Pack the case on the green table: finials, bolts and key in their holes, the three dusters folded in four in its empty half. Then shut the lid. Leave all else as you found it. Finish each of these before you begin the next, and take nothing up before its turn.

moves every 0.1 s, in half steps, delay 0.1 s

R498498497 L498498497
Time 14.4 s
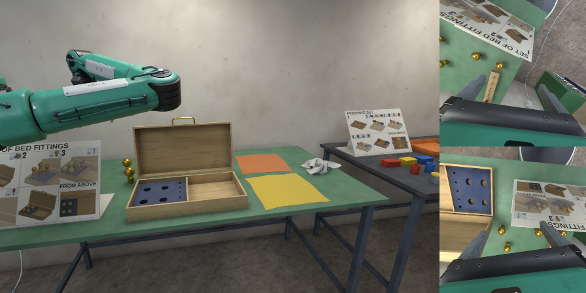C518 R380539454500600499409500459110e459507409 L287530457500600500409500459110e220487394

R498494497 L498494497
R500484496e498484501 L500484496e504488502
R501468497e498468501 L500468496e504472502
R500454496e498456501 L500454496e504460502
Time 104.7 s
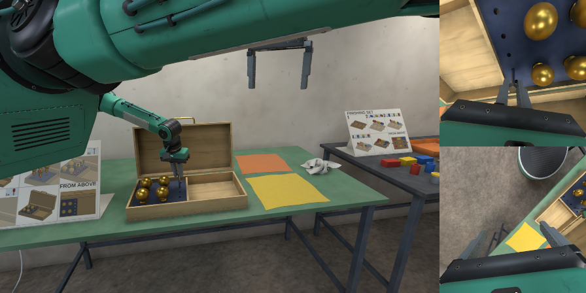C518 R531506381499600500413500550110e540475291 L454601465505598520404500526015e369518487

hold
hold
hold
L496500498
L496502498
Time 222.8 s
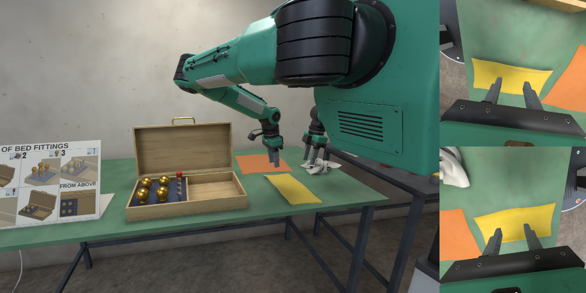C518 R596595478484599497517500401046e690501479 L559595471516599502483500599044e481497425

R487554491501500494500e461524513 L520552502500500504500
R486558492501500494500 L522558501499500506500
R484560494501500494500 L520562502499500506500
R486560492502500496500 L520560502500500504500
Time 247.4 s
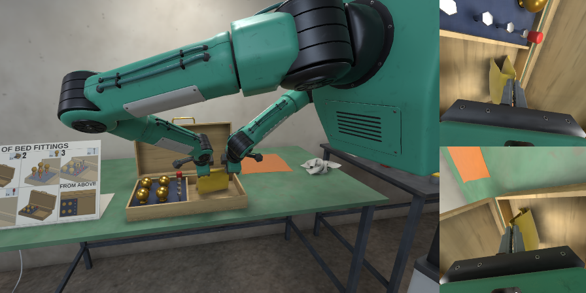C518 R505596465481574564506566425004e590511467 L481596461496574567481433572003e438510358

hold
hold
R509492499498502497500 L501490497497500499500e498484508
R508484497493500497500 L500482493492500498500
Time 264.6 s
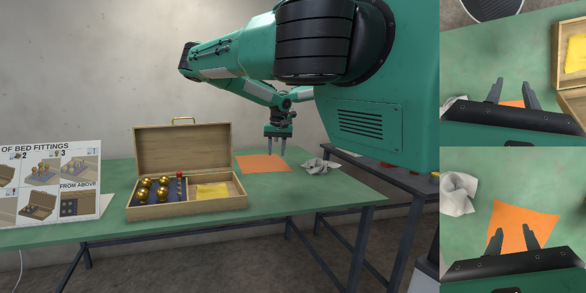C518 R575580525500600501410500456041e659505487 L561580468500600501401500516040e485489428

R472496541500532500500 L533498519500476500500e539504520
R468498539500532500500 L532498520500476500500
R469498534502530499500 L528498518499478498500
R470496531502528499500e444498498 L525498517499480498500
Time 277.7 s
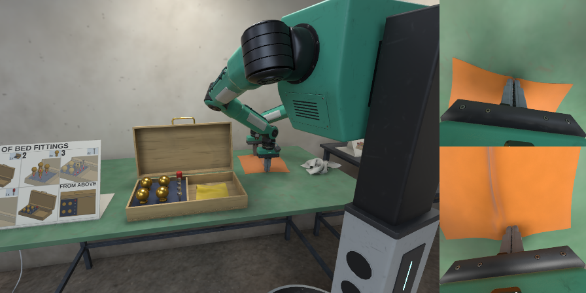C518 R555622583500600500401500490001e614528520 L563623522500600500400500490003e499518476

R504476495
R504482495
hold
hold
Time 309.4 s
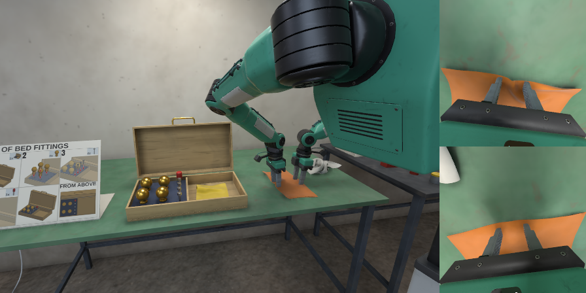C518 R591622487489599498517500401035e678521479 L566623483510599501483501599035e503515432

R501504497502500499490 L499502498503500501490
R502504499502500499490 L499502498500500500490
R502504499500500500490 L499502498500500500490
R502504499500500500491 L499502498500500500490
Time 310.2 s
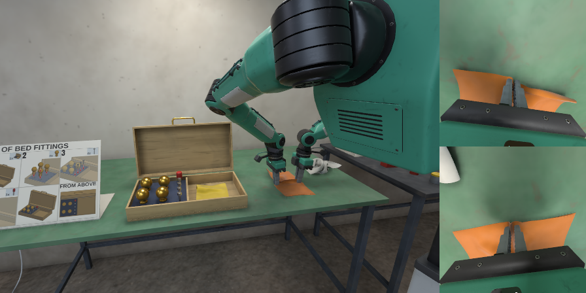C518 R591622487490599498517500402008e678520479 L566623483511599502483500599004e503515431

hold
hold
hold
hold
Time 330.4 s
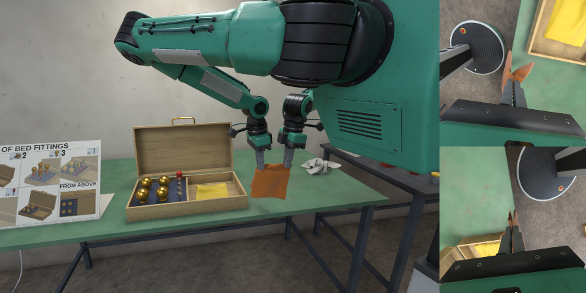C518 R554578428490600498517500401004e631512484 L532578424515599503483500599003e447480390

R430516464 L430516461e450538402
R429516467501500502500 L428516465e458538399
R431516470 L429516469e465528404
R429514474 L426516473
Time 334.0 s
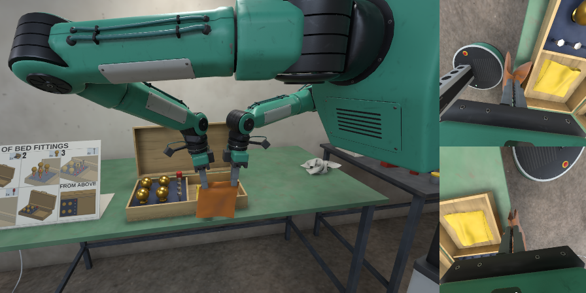C518 R509588420490599498517500401004e596520467 L487588416514599502483500598003e434490348

R496502543 L494500544e504496544
R496502543 L495502541498500501500e507498548
R496504543497500499500 L496502543498500501500e506500543
R496504543 L495502541e508502542
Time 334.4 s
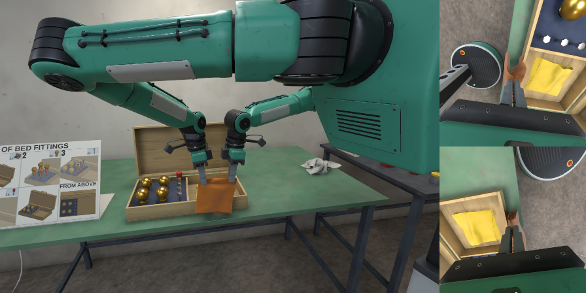C518 R507589429490599498517499401004e598519469 L485589425514599501483501599003e435490357

R496506543497500499500 L495504541497500499500
R497508540497500499500 L495506541
R495506541497500499500 L495506541496500500500
R495508541496500500500 L495508541496500500500
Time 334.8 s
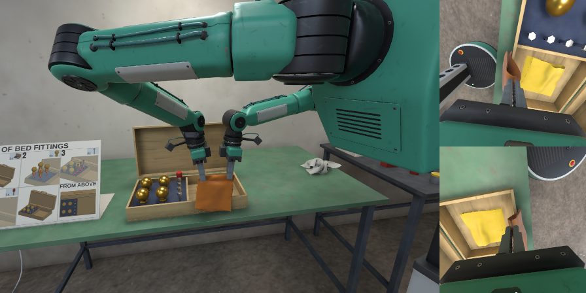C518 R506591438490599495517497402004e600520469 L483591434515599499483503599003e437490365

R497510540494500499500 L495510541497500499500
R497512540e497502499 L497512540497500499500
R497514537497498499500e496502498 L496514538496502500500e515508547
R497516537496498500500e498506497 L496514538496502500500
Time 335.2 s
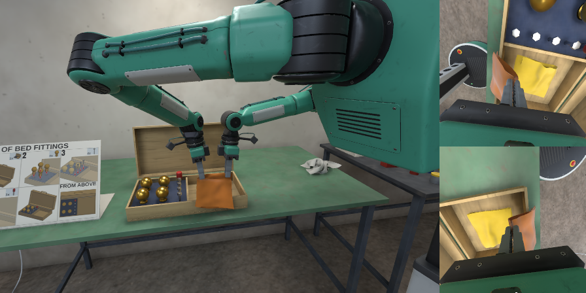C518 R504593447491599492517494402004e600521470 L482594443515599496484506598003e439493374

R498518539494500499500 L496516538496500500500
R497520537494500499500 L496520535497500499500
R496520535 L496520535497500499500
R496520535497500499500 L496520535497500499500
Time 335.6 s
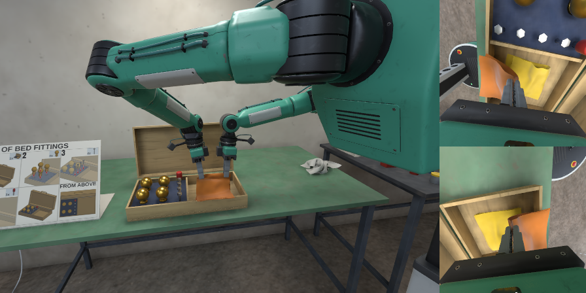C518 R503598455492599488518490402004e599523468 L481598451516598493485510598003e443496382

R496520535 L496520535
R498522534 L495522534498500501500
R500526533500500500500 L497524533498500501500
R500526533 L497526533e526522541
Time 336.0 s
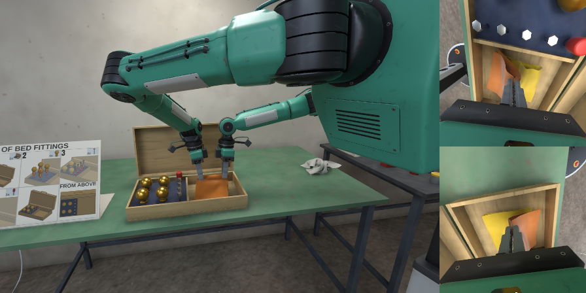C518 R502603462492599487518489402004e597525466 L479603459516598491485512598003e447500389

R499528532 L496528531500500500500
R498528530500500500500 L497528528
R499528524 L498528523
R499528517 L497528518
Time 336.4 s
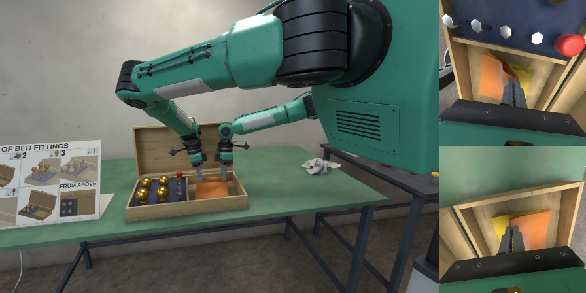C518 R501609469492599486518488402004e594528462 L478609465516598490485512598003e451505395

R501522513 L500522512
R504514510 L502516506
R504506502 L502506503
R504502500
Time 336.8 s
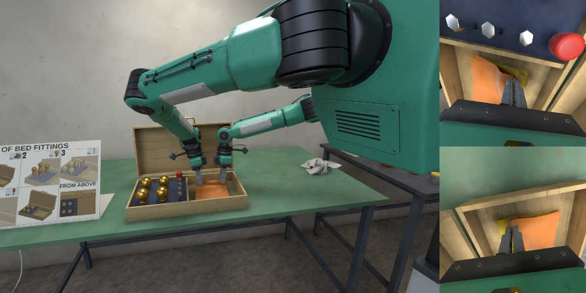C518 R500614472492599487518488402004e592530460 L478614468516598490485512598003e453508397

hold
L502498499
R503498498500500500516 L502498499500500500517
hold
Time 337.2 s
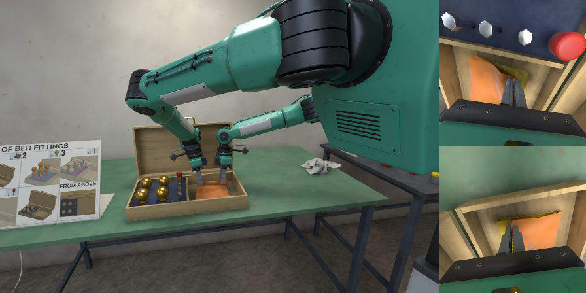C518 R500614472492599487518488402017e592530460 L478614468516598491485512598011e454508397

L502496499
hold
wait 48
R503486501 L503488501501500502500
R503476501503500501500 L501478502503500501500
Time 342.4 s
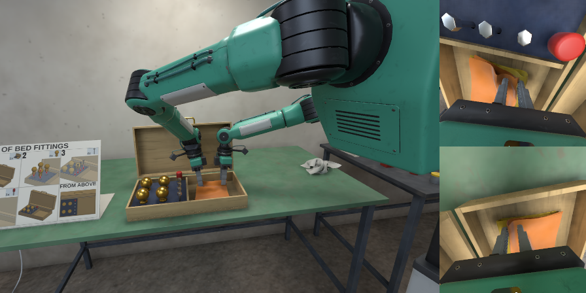C518 R500614472492599487518488402020e592529460 L478614468516598490485512598020e453508397

R503462501506500501500e505476516 L501464502506500501500e491476494
R502454496506500501500 L502454496507498503500
R502444489507500503500 L504444491508498502500
R507444481508502502500 L504444481508498502500
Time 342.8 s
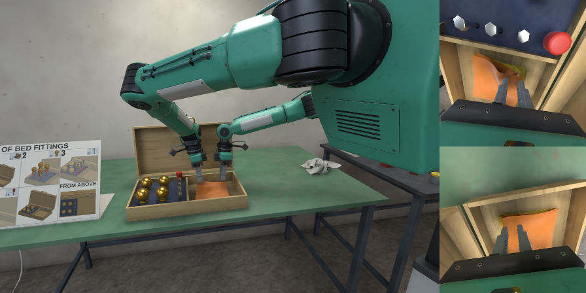C518 R500606472491599490518492402020e595524465 L478607468515599494484508598020e450501393

R506440475508502502500 L506442475
R506442472506500501500 L506442472506500501500
R507444470503500501500 L508444471506500501500e480466468
R508448471503500501500e504470514 L508446471e484466470
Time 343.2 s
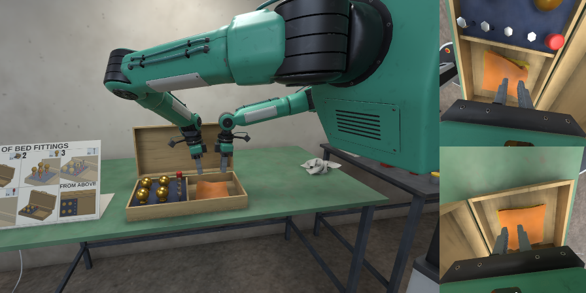C518 R501594467490599495517497402020e599519470 L478595463514599500483503599020e444494385

R506450472503500501500 L508448471503500501500e486470474
R507454474503500501500 L507454474
R505464478 L506464480502500499500
R505474485 L505474485
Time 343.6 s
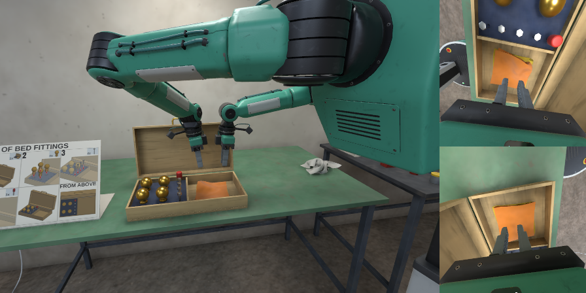C518 R502585461490599498517499401020e600513472 L479585458514599502483500599020e441488379

R505486492502500499500 L504486491
L502494496
hold
L503498501501500502500
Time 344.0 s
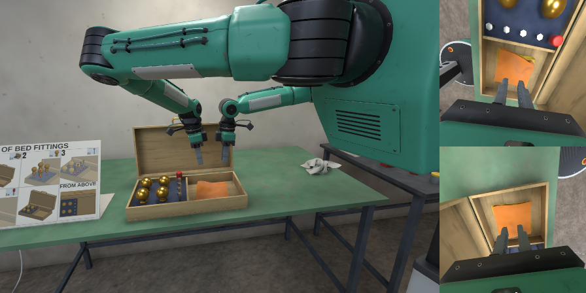C518 R502583460490600499517500401020e600512473 L479583456514599502483500599020e441488378

hold
L503498498
R504498500498500501511 L505498497500500500511
R518498503498502501500 L514498500
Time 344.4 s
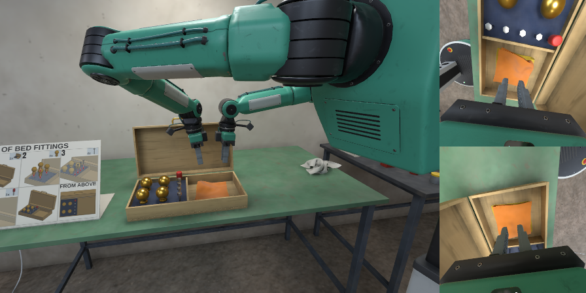C518 R502583460490600498517500401022e600513473 L480583457514599502483500599020e441488378

R538496507500506500500 L528498503
R561496514500508500500 L545496504498498501500
R578496519500510500500 L558496506499498503500
R594496521500512500500e579494535 L571496507e518496540
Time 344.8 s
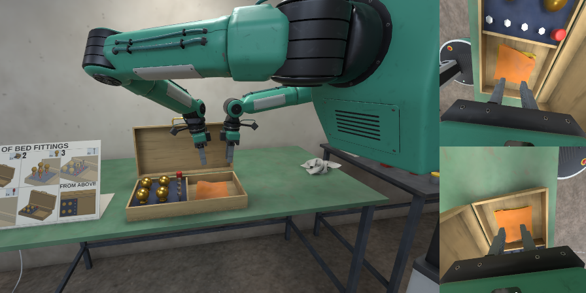C518 R511582462490599498513500401031e611513478 L486583457513599502482501598031e442488382

R601496521499514498500e587492533 L576498509501498502500e522496545
R607494523499514498500e592492529 L578498507e525500548
R604494522499514498500e593494524 L578500507e527504549
R605496524501514497500e597496519 L576498509
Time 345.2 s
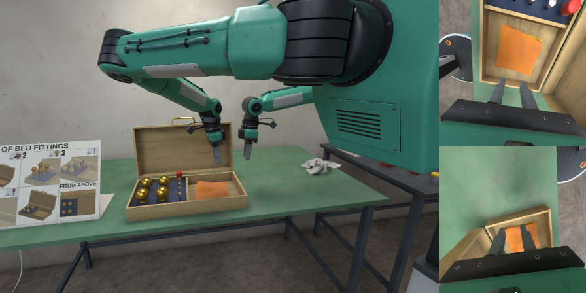C518 R531582467490600499503500400031e631511484 L501583459512599502481500598031e447487391

R605496524501516497500e598496514 L577498510499498503500
R606496525499516498500e598492509 L580498511
R605496531499516498500e598488505 L581500513
R602496535499516498500 L580500518500498500500
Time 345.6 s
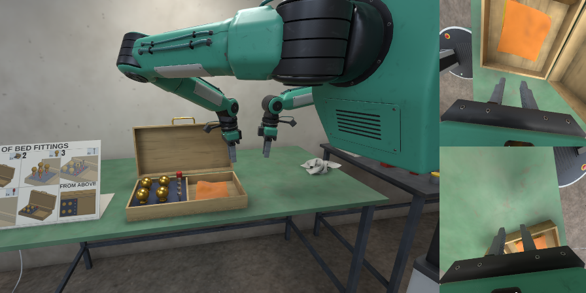C518 R553581473491600500492500400031e652509486 L517583462511599502481500598031e454487401

R600496539499518498500 L580500522500496500500
R598496542498520497500 L581500527501496502500
R595496546500520496500 L581502527501496502500e559508560
R591498551500522496500e576484485 L581504531499494503500
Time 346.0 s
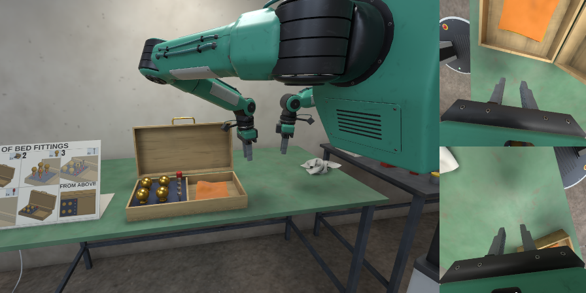C518 R573581482493600501479499402031e671507484 L533583467510599502478500598031e465489413

R590498557498522497500e572482483 L580504537
R586496561499524498500e565486480 L581504541500494500500
R584500563500524496500e563490479 L580506544500494500500
R581498565500526496500e548490482 L578504548501494502500
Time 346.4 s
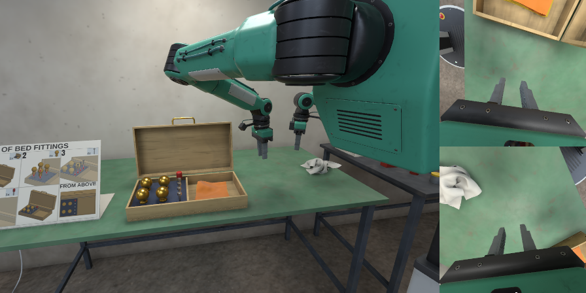C518 R592581495495600501463499407031e686504480 L550585475509600502474501597031e480491425

R579498566500526496500e541490483 L578506548501494502500
R579498569498526497500e539494483 L578506548500494500500
R578498567498524497500e531496485 L578504548500494500500
R572498561500524496500e527490487 L571504545501494502500
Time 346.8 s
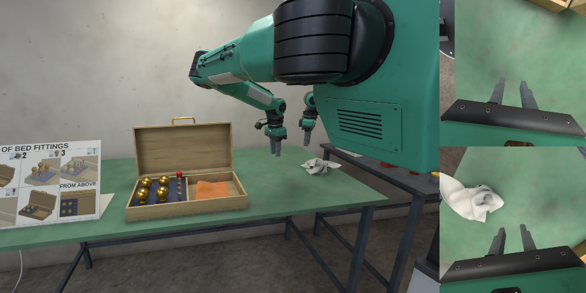C518 R608581509498600500446499416031e696502476 L567586486508600501470501595031e497495433

R563496555501522497500 L562504539501494502500
R550496542501516497500 L547502529
R535496530501512497500 L534500521502496499500
R517498513 L517500508
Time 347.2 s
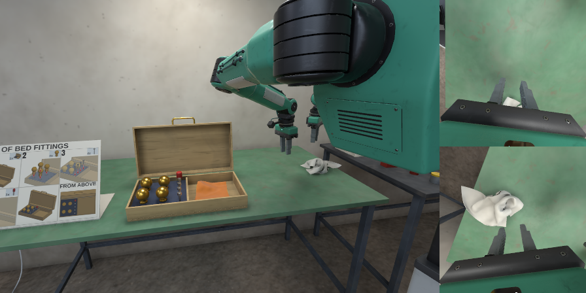C518 R621581520499600500435499424031e699501474 L579588494507600501467501594031e509499437

R504498502
hold
hold
L499498498
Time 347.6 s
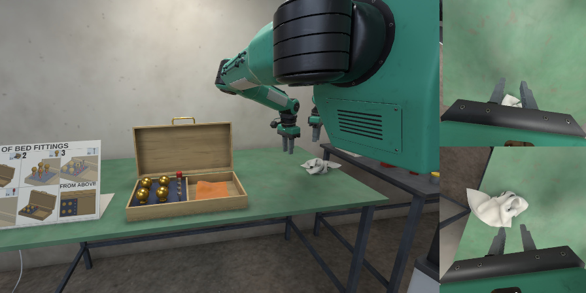C518 R622581522500600500434500425031e700501474 L580588495507600502466501594031e510499437

hold
R498498497
R495496496
hold
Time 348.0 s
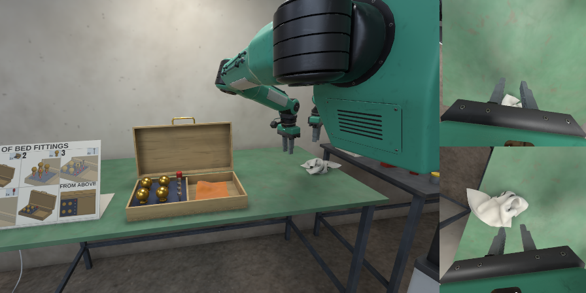C518 R622581522500600500434500425031e699501474 L580588495507600502466500594031e510499437

hold
hold
B501499499
B506493491
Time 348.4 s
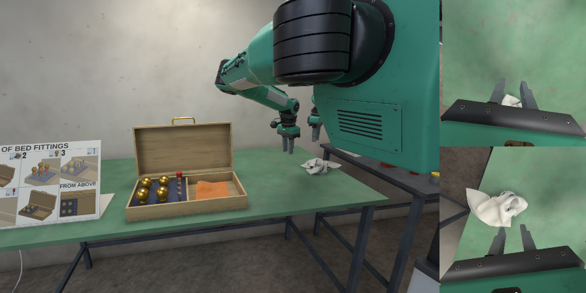C518 R622581521500600500434500425031e699501474 L580588495507600502466500594031e510499437

B517483478
R504502502 B527471465
B534464457
B534463456
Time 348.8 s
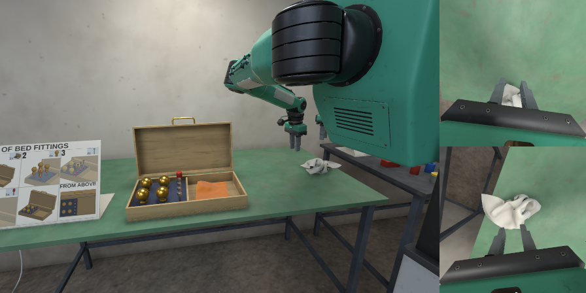C518 R642581532500600500428500431031e716501478 L599588509507600501475500597031e525500457

B529469462
B519479474
hold
hold
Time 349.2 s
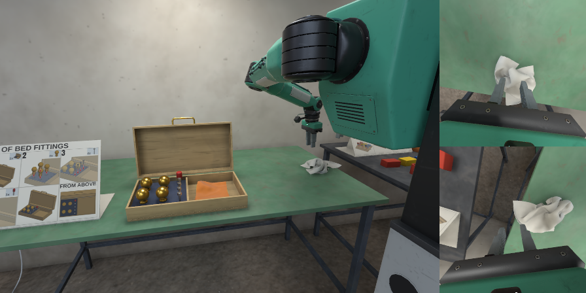C518 R664581540499600500422499437031e732501479 L618588520507600501482501598031e538499474

L491496494502500499500
hold
L508504505
hold
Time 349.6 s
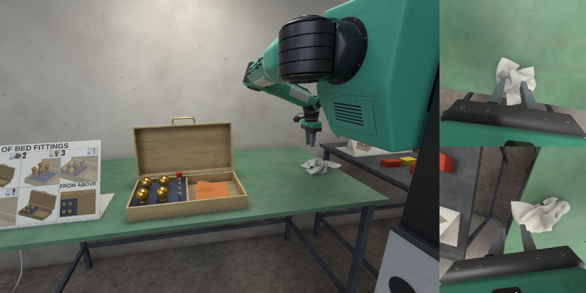C518 R662581539500600500422500437031e731501479 L617588519507600501482500598031e539499474

hold
hold
hold
hold
